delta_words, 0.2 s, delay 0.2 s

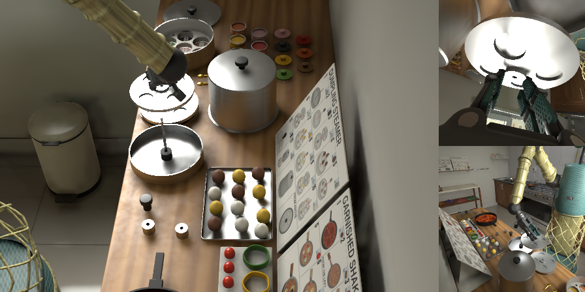R -221 1155 1465, -23 71 67, -95 0 -32, 36. Camera 1348, -3 70 72, 100 5 0

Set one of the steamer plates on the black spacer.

R right 1 up 24 near 67 tipaway 0 close 36
